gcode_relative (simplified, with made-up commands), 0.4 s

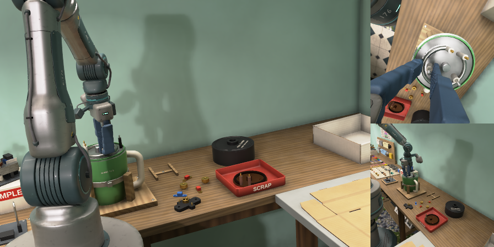R 425 33 185, 1 1 -100, 81 58 1, 22. Camera -866 -457 681, 93 17 -31, 15 -98 -10

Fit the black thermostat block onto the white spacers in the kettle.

G91 G1 X0.5 Y0.7 Z13.8
